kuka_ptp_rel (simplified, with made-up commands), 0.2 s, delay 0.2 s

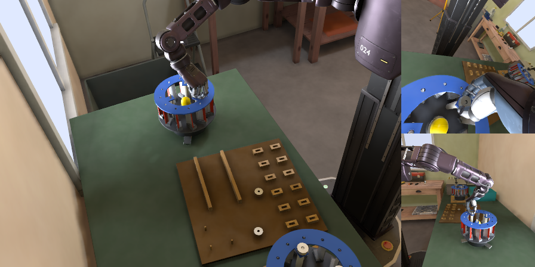R joints 92 52 -121 59 133 -81 -123, 478 -351 1032, 7 -12 -99, -48 87 -14, 18, tips 13 23 104, 19 53 105, 5 54 106, -9 34 53, -18 33 48. Torso joints 816. Base. Camera 890 504 1853, -29 -62 -73, -86 51 -9

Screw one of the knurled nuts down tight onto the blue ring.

PTP_REL {A1 0.32, A2 3.30, A3 0.79, A4 3.65, A5 0.92, A6 5.91, A7 11.46}
GRIP(2.9)
SET_ring({ring_x 0.1, ring_y -0.1, ring_z -1.1})
SET_little({little_x -0.2, little_y 0.0, little_z -1.3})
